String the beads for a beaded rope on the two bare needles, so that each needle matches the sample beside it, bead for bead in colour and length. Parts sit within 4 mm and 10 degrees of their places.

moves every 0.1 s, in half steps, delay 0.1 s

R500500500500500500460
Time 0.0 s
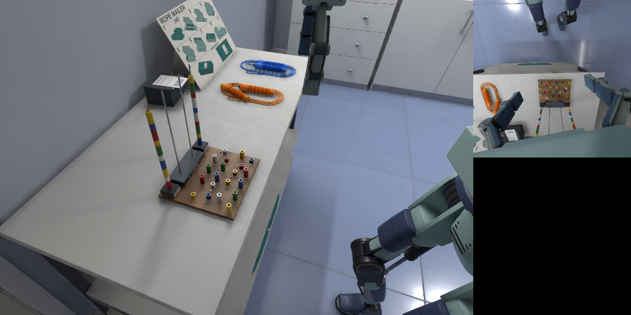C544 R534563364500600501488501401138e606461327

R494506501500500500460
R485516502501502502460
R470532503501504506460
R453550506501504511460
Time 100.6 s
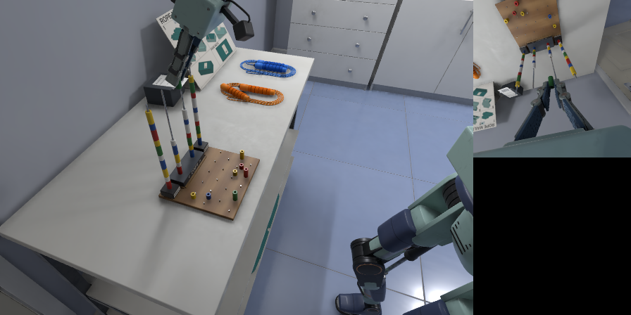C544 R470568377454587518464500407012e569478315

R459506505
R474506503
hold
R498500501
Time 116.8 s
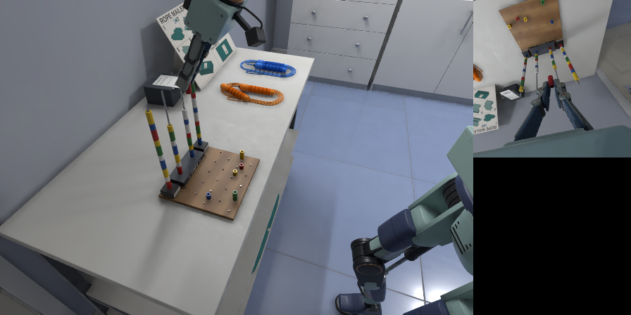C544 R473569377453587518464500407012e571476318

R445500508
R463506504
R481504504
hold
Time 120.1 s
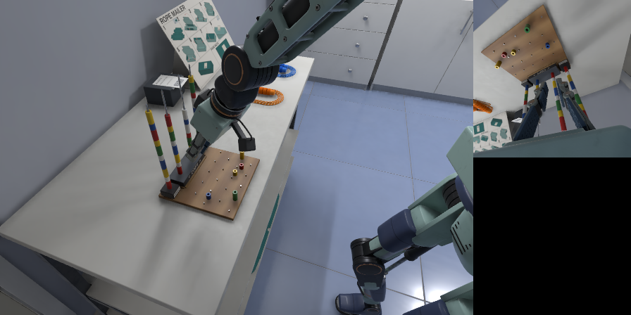C544 R479617364460586531437500422023e556493306

R522578469501530497500e472576413
R518566471502522499500e481568428
R514548481500514500500e488548454
R510528490
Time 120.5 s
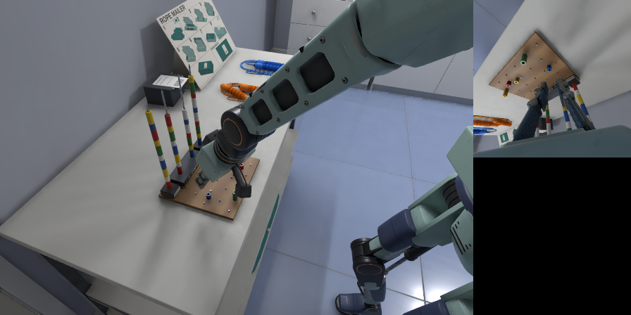C544 R483630359467586538425500434023e552505293

R503514494500502500500
hold
hold
hold
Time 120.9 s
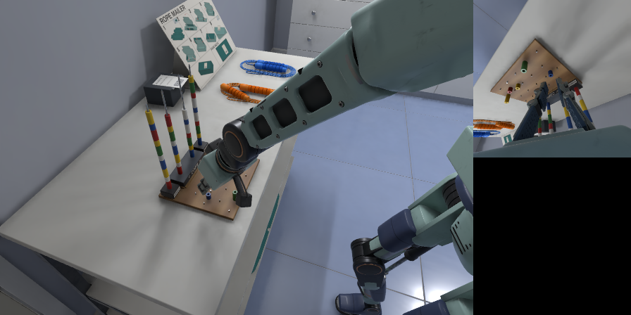C544 R484633358467586539424500435023e551509290

R497512502
R496524505
R493536508
R491540509
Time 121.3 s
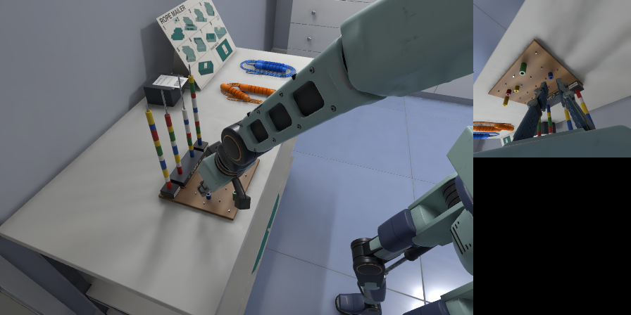C544 R483637359467586538424500435023e549511291

R494532506
R496520505
R498508501
R500502500
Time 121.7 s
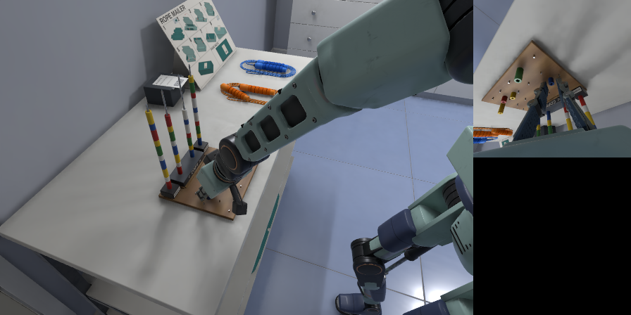C544 R482643360467586539424500435023e546515295

R500500500
R500500500500500500486
hold
hold
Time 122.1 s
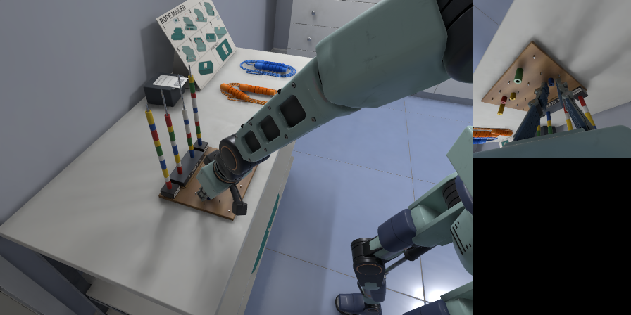C544 R482643360467586538424500435013e546515295

hold
hold
hold
R500488500
R500472500
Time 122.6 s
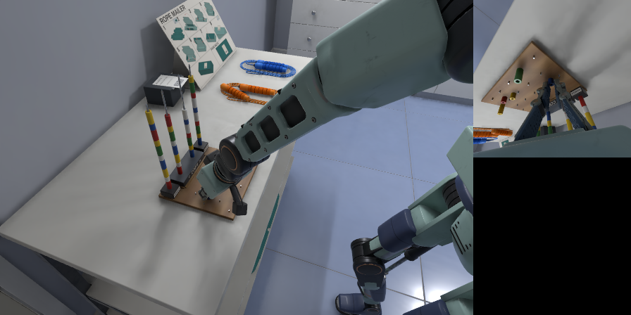C544 R482642360467586539424500435012e546514295

R500448500
R499426503500498500500
R495412507499492498500
R489404513500486500500
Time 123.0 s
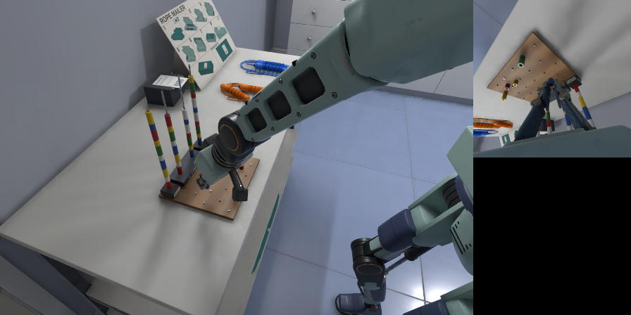C544 R481627360466587537426500433012e552506292

R485400518500480500500
R484402520500478500500e534440529
R483402523502476499500
R484404520502474499500
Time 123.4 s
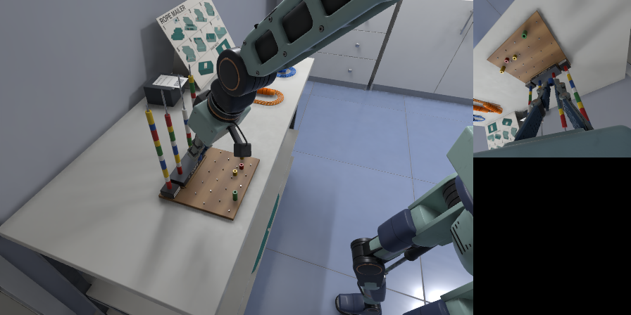C544 R479608364461586532436500423012e558494297

R482402521500476500500
R482400521500476500500
R484404520500476500500
R481410520500478500500
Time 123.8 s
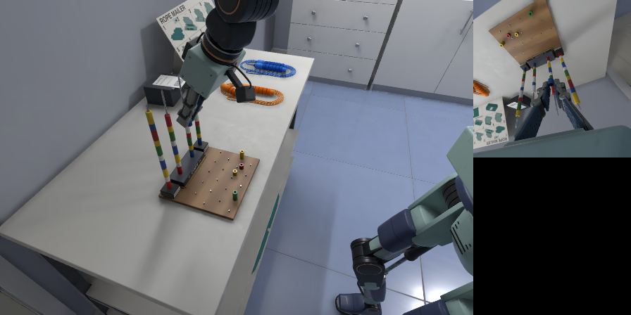C544 R475583369456587524454501411012e568481307

R476426523500484500500
R466442526500488500500
R458468528500490500500e477516520
R454490528501494502500
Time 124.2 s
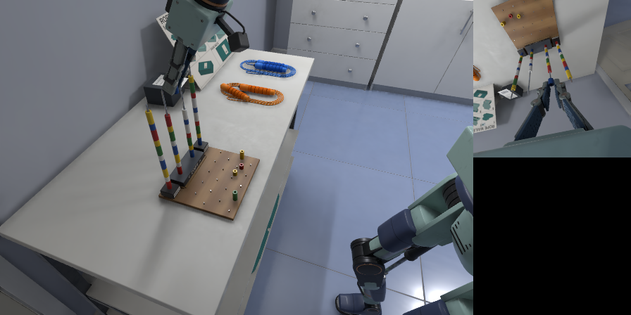C544 R468570375454587519463501407012e567480313

R462504521
R476506514
R490504506
hold
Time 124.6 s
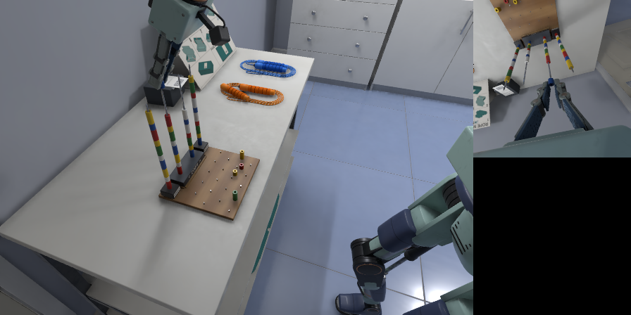C544 R462571378454587519464501407012e562484315

hold
hold
R500506500
R498512501
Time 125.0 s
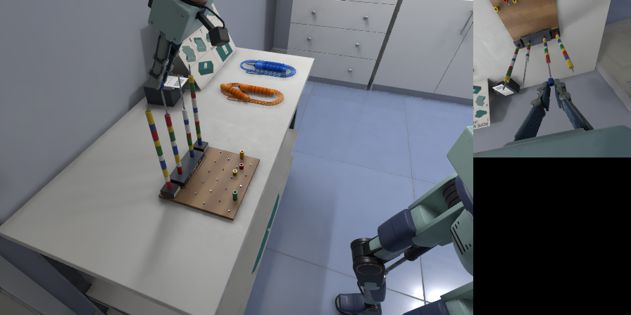C544 R462571378453586519464501407012e562484315

R498516501
R500520500
R502532499
R500542500
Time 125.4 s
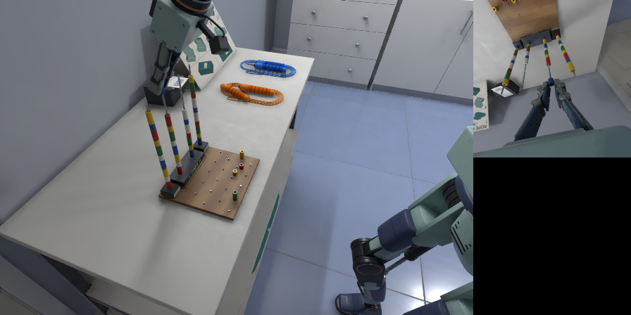C544 R462576378453586519464501407012e561486316

R500550500
R500550500
R500540500
R501524502500500500511
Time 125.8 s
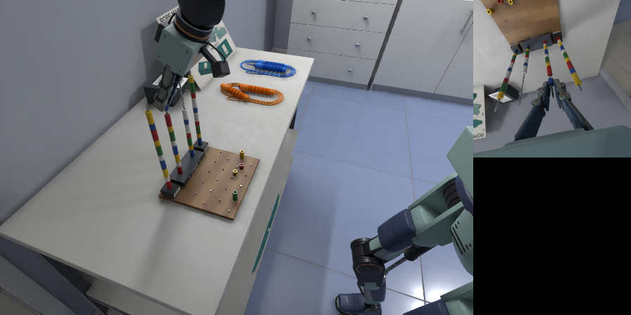C544 R462587378453586519464502407012e558488318

R502510499
hold
R500500500
hold
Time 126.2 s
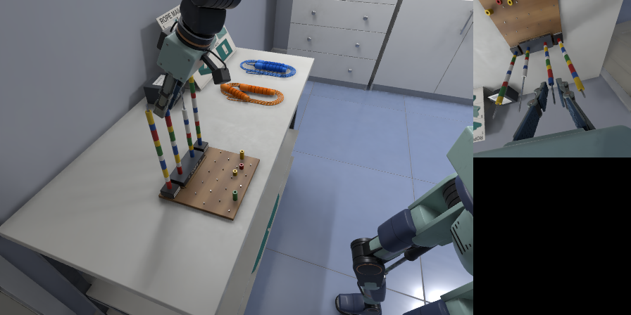C544 R462588378453586519464501407023e558489318

hold
R513502495
R528504489
R547508485
R561518486e531470499
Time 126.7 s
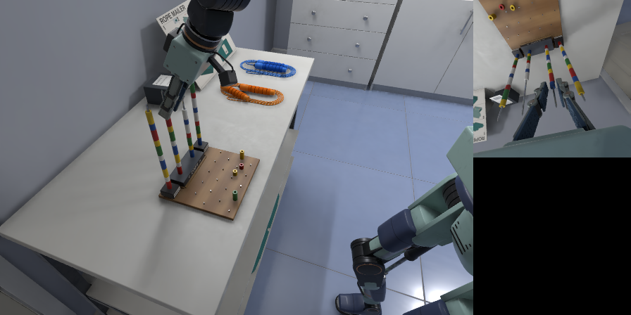C544 R468589376453586519464501407023e561485318

R568538503e526474518
R569558521
R567574534
R560576538497500499500
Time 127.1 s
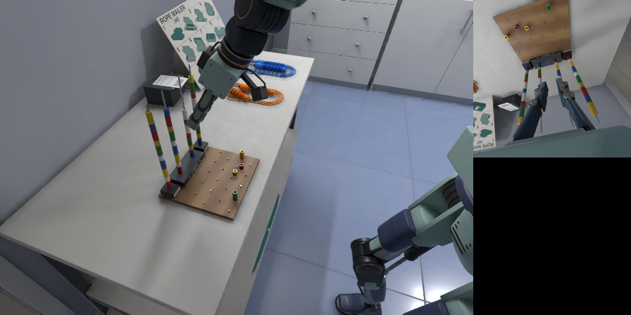C544 R481599379453586519464502407023e565481323

R547560531e513504589
R536544523e511506569
R528536517e511508560
R530538517e503512546
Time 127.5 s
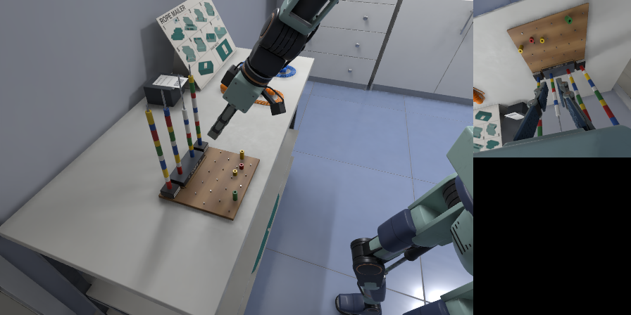C544 R491612385453587519464501407023e569482345

R541554525e475524505
R553570533e449540483
R551568538
R548562537501500502500
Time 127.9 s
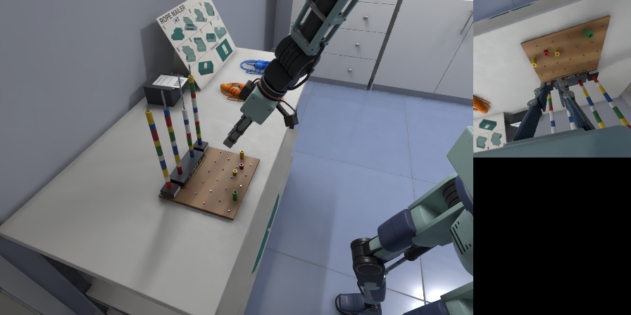C544 R500624391454587518464500407023e563487345

R535546526
R525530516
R514514508
hold
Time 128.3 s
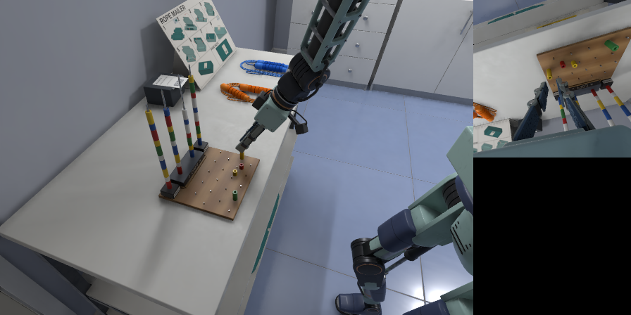C544 R508633396453586518465500406023e555495345

hold
R496508500
R494520501
R490530503
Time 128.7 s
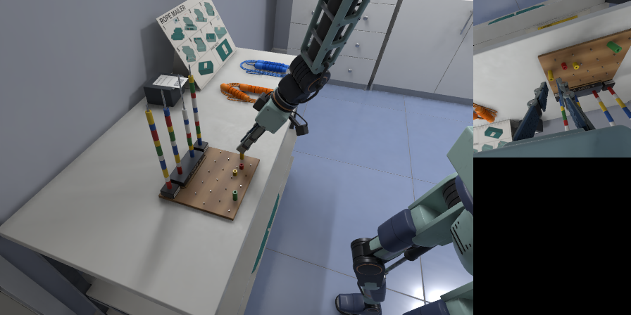C544 R507636396453586518465500407023e554498345

R490532503
R492526502
R497514502
R498506501
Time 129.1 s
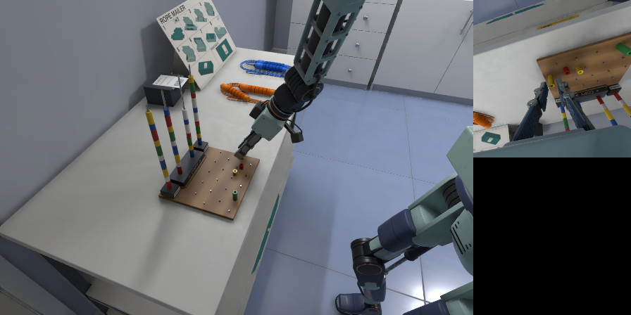C544 R505641397453586518465500406023e550503346

hold
hold
R502500499500500500486
hold
hold
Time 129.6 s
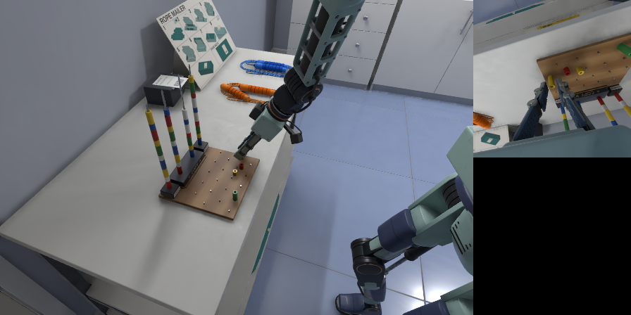C544 R506641397453586518465500406020e550503346

hold
hold
hold
R500486500e514484508
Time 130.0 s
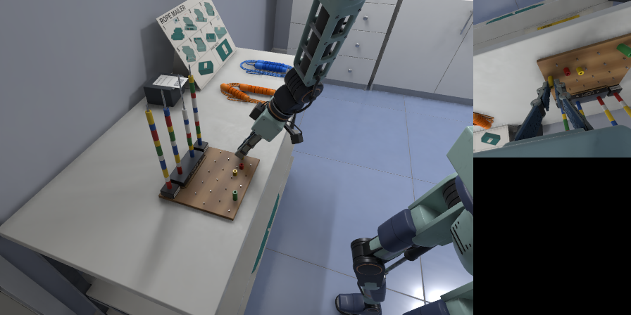C544 R506641397453586518465500406012e550503346

R498468501e524470510
R497440499
R492418493
R480406484
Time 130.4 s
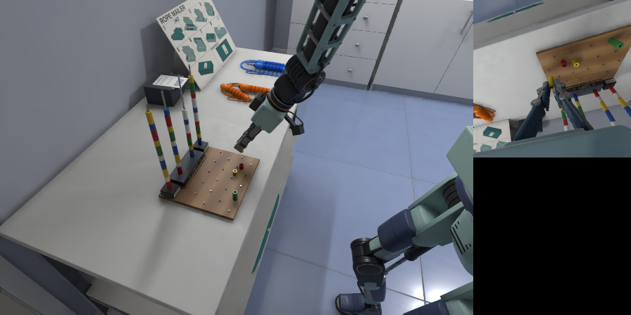C544 R505629396453586518465500407012e558492346

R469406478497500499500
R463410479
R461416483500500500500e536460471
R458422478
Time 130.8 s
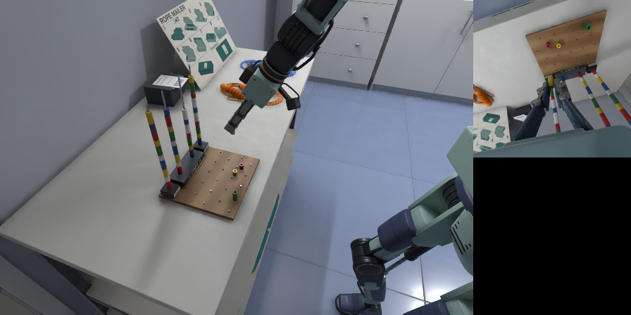C544 R497609393453586518464500407012e571480344

R453414469
R455410473500500500500
R453404473
R452408472
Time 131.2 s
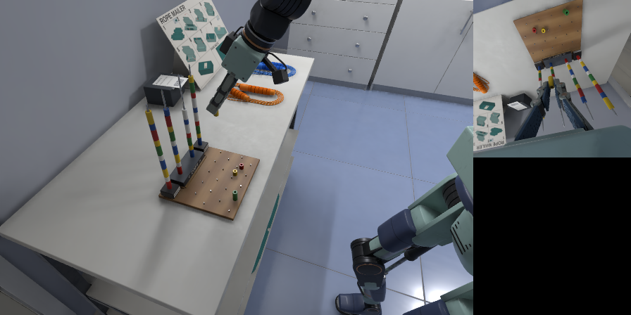C544 R488592387453586518465500406012e572476331

R452408472
R449416474e499502453
R446430477
R440458483
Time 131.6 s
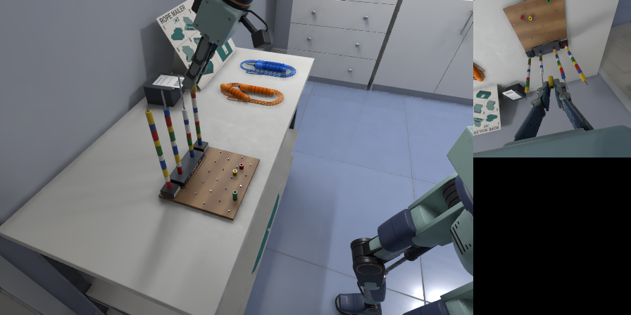C544 R476571380453586518464500407012e572476317

R431480488
R439500493
R454506496501500502500
R477506499
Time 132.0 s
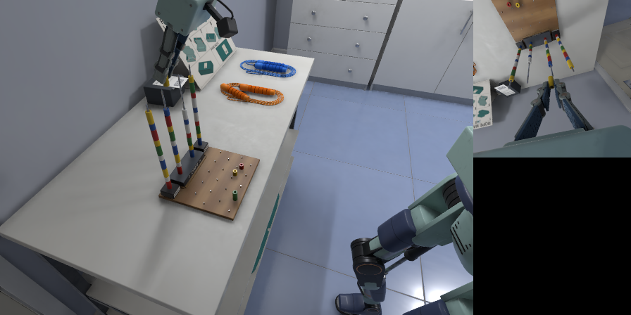C544 R464568378453587518464500407012e566481316

hold
hold
R500500500
hold
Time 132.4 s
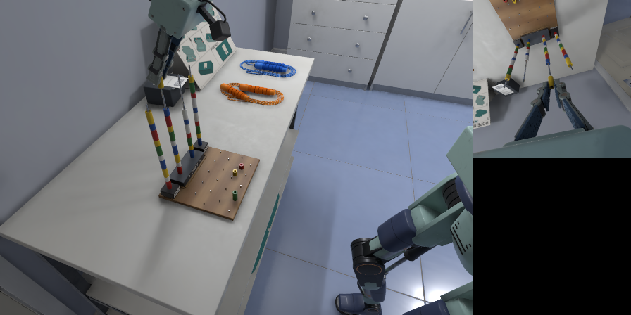C544 R462569378452586518464500407012e564483316

R500504500
R500508500
R500512500
R500514500
R500518500
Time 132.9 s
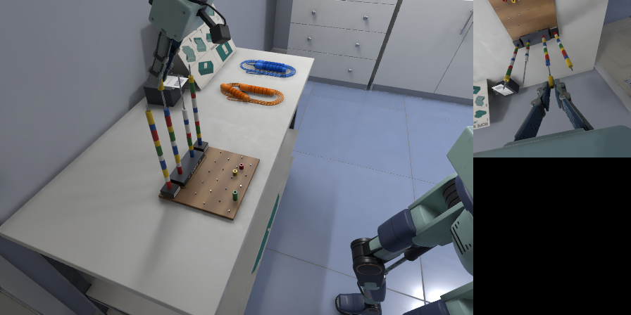C544 R462571378452586518464500407012e563483317

R500524500
R502534499
R502540499
R500536500
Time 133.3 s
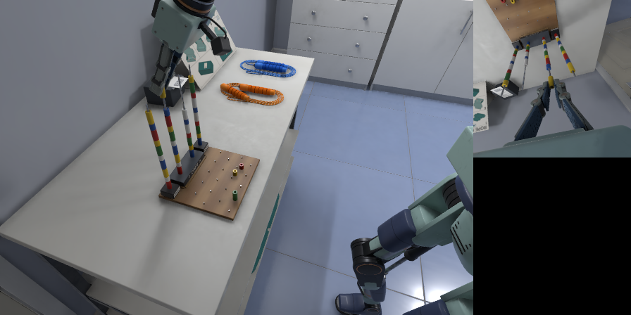C544 R462576378453586518464500407012e562484317

R500528500
R500516500500500500511
hold
hold
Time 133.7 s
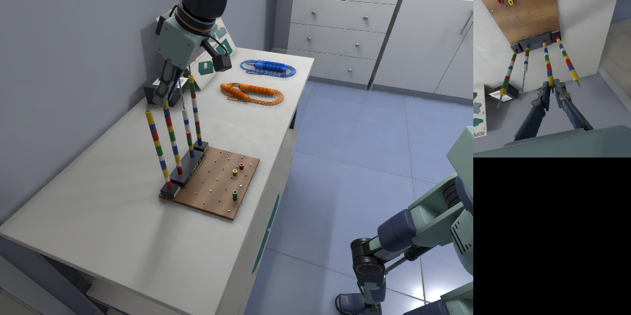C544 R462582378452586518464500407016e560486318

hold
hold
hold
R511500496
R525504491
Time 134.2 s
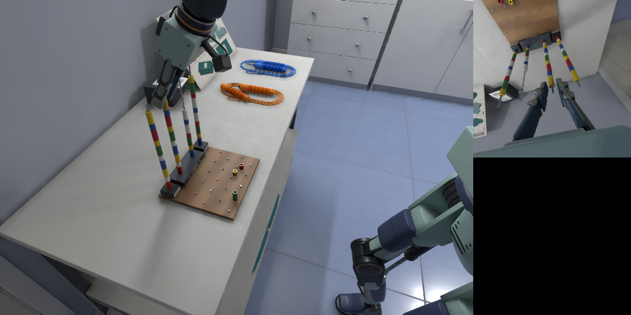C544 R463582378452586518464500407023e561485318

R542508486500498500500
R556516485500494500500e534470499
R563536494500488500500e532472524
R566558504499480498500
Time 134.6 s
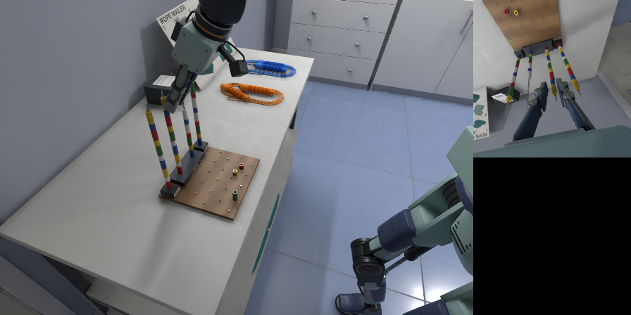C544 R471584375452586518466500406023e566481318

R560570517499472498500
R555574520500468500500
R553574521500466500500
R553574521500464500500
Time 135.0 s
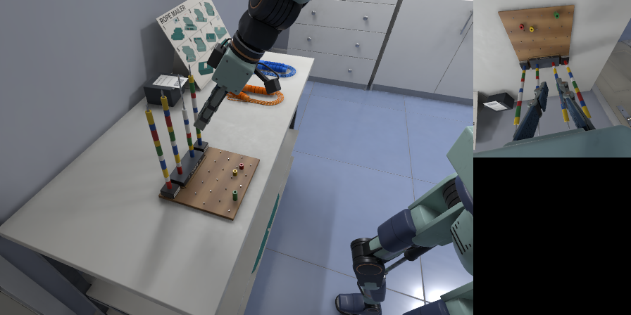C544 R484599378450586508485501401023e571478335

R548572521500464500500
R550574520500466500500
R554578523499466498500e492544571
R554576523500468500500e489548566
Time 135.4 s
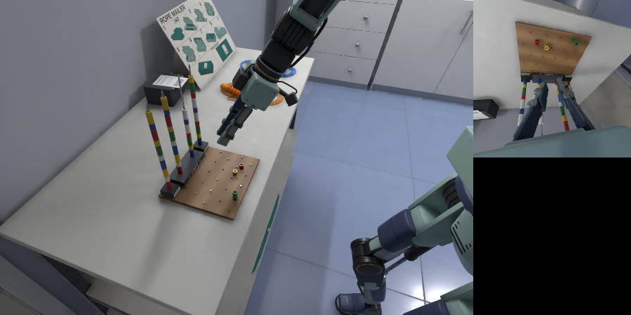C544 R497618383450586493514501401023e571486359

R547568519500474500500
R541560516500480500500
R527540512500488500500
R518524508
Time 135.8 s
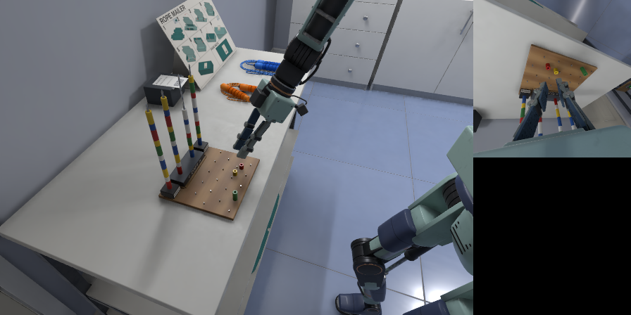C544 R507632387452586484532500405023e570495370

R508510502500498500500
hold
hold
hold
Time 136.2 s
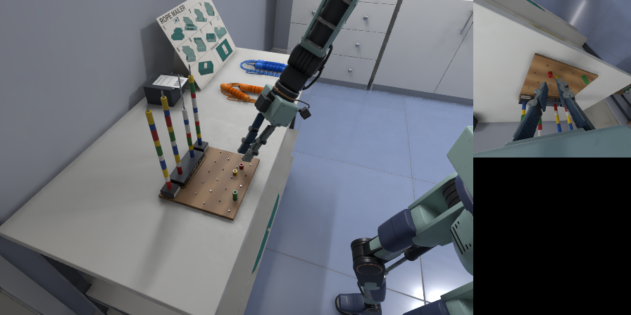C544 R509634388452586483533500406023e570496372

R496512500
R492524498
R489536497
R489540497
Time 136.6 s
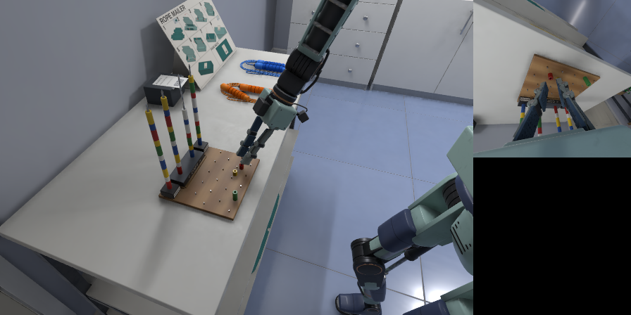C544 R507639387453586483533500406023e568500373

R492532498
R495520498
R497506499
hold
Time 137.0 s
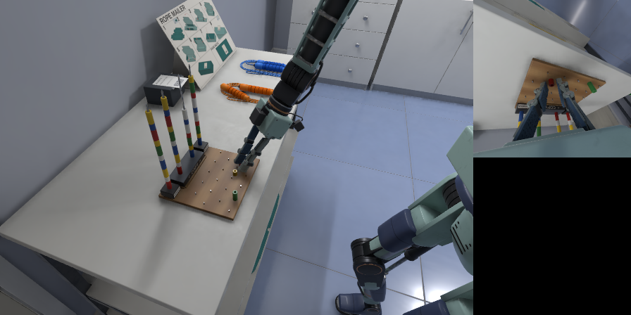C544 R506644387452586483533500406023e566504375

R500500500
R500500500500500500486
hold
hold
hold
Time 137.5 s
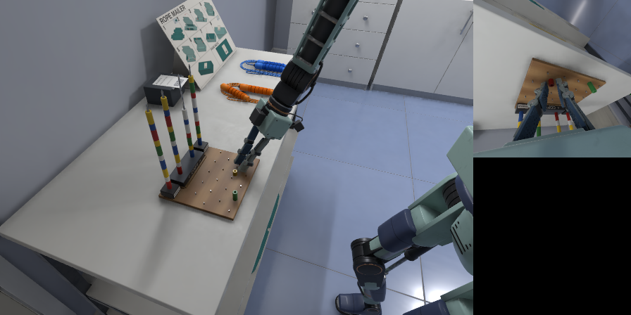C544 R506644387452586483533500406013e567503375

hold
hold
R500488500
R500470500
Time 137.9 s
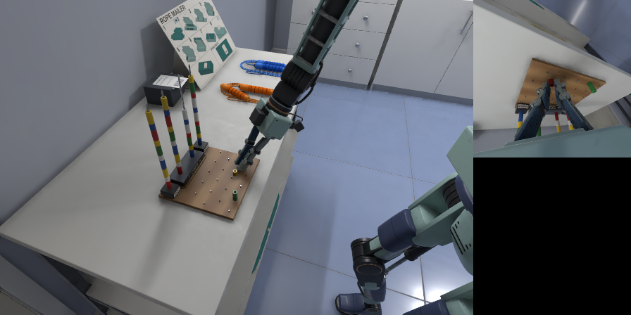C544 R506643387452586483533500406012e567503375

R498446501500502500500
R496424500500504500500
R487410501499512498500
R474402503499520498500
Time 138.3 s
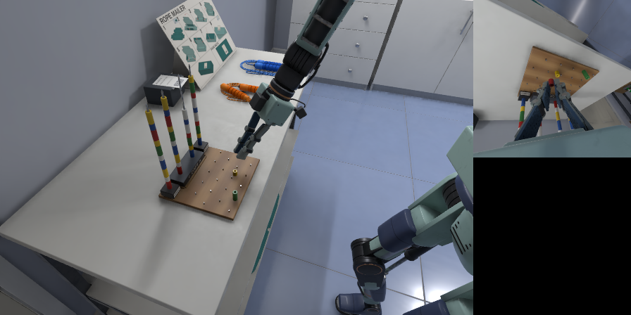C544 R505630387452586485530500405012e570495370

R466402505500524500500
R463406507500528500500
R459404509500532500500
R458404507500534500500e509462422
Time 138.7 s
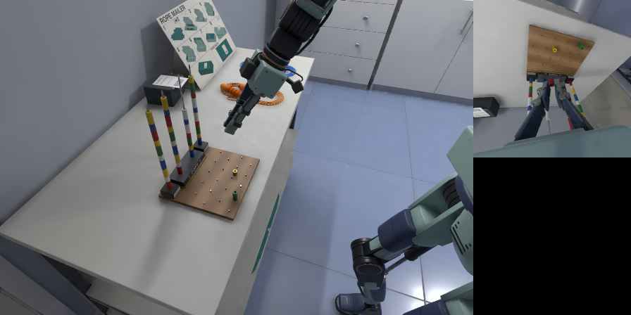C544 R496605389449586497507500400012e575479352

R460406506500536500500e506470421
R458404507500536500500e506476425
R459404509500534500500e504482429
R459410509501530502500
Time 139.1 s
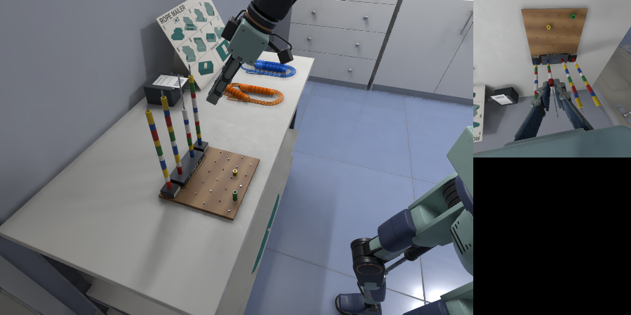C544 R487583390450586510481500402012e576474335

R455424509501526502500
R450442512500520500500
R444468515500514500500
R443490516500510500500
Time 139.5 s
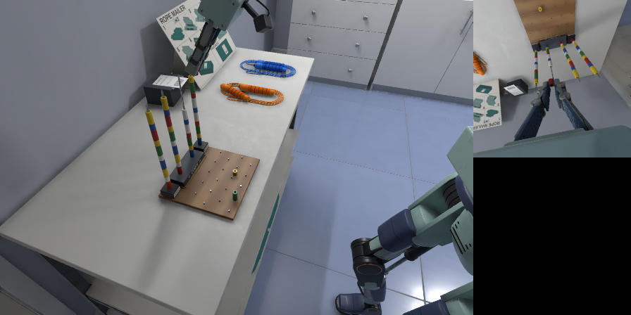C544 R476570393452586518466501406012e571476328

R456502511
R470506508
R487506505499500503500
R497502502
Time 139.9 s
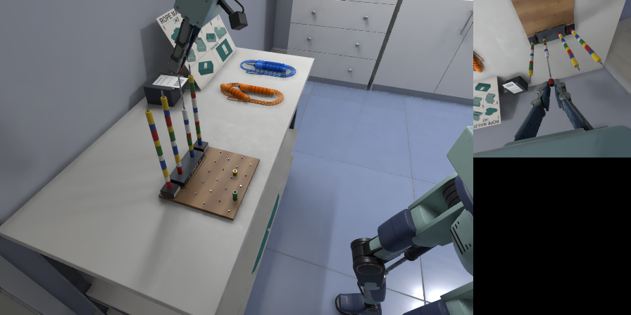C544 R469571395452586519465501407012e566481329

hold
hold
R500506500
R500512500
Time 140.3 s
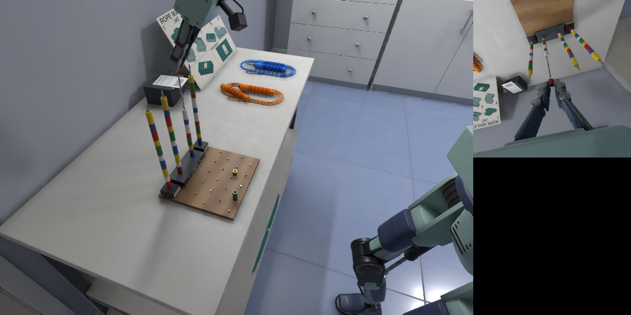C544 R469571395452586518465500407012e566481329

R500516500
R500518500
R500528500
R500540500
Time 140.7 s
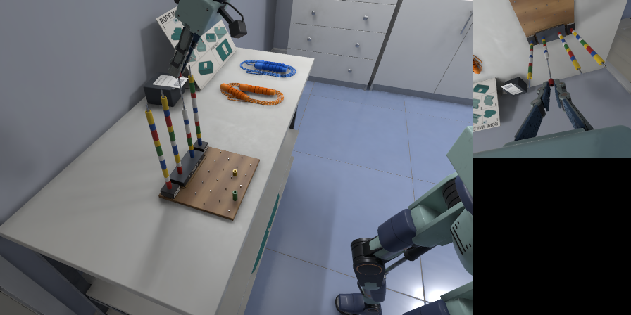C544 R469576395452586518465500406012e565482330

R500556500
R502568499e480520509
R500568500
R500558500
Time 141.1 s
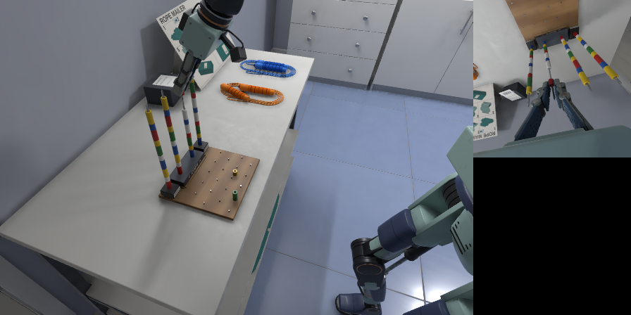C544 R469589395452586518465500406012e561486332

R501540502
R500522500501500502511
hold
hold
